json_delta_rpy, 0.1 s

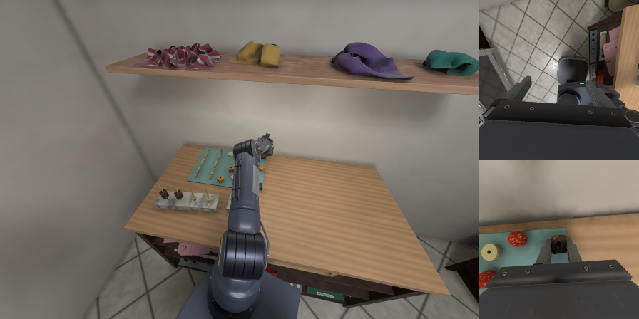R 220 -895 829, 13 -48 -87, -96 -27 0, 27. L 370 245 1285, 0 0 -100, 0 -100 0, 110. Base. Head -64 43. Camera 8 -77 1576, 32 -65 -69, -90 -44 0

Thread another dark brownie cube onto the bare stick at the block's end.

{"right": {"position": {"x": 2.0, "y": 7.0, "z": 12.5}, "rotation": {"roll": -0.1, "pitch": -0.1, "yaw": 0.5}, "grip": 0.23}}
